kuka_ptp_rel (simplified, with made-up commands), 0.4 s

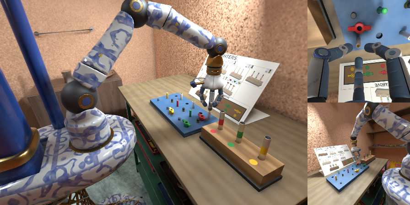R joints -19 41 -36 88 27 60 -74, 574 -41 96, 0 1 -100, 63 77 0, 27, tips 0 -22 147, 19 11 147, -19 11 147. Torso joints 527. Base. Camera 102 -544 456, 33 83 -45, 92 -40 -6

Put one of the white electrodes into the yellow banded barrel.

PTP_REL {A1 0.54, A2 1.11, A3 0.76, A4 0.45, A5 0.56, A6 -1.57, A7 -0.44}
GRIP(14.4)
SET_thumb({thumb_x 0.0, thumb_y 6.0, thumb_z -2.3})
SET_index({index_x -8.4, index_y -4.2, index_z -3.0})
SET_middle({middle_x 8.4, middle_y -5.3, middle_z -3.1})
